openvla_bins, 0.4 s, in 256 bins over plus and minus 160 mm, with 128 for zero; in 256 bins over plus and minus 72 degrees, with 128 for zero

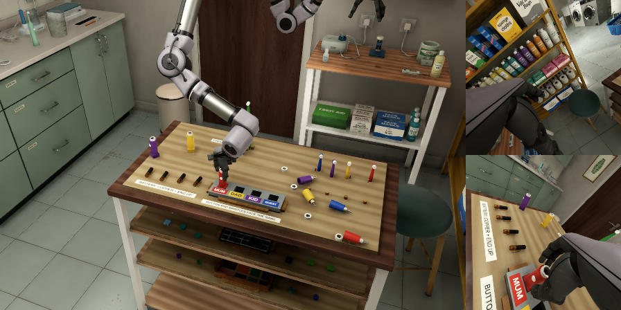R -38 61 1394, -1 81 59, -33 -56 76, 42, tips 14 18 124, 23 76 126, 5 75 125, -12 41 61, -27 38 57. L 545 -571 1656, 0 82 58, -93 -21 29, 96, tips 15 12 123, 26 -105 124, 5 -106 125, -16 -106 122, -40 -102 103. Base. Camera 953, 0 -82 -58

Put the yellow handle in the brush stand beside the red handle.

128 118 121 128 128 128 115 129 129 128 128 128 128 128 128 128 128 127 130 128 128 129 128 128 128 128 128 128 255 128 128 128 128 128 128 128 128 128 128 128 128 128 128 128 128 128 128
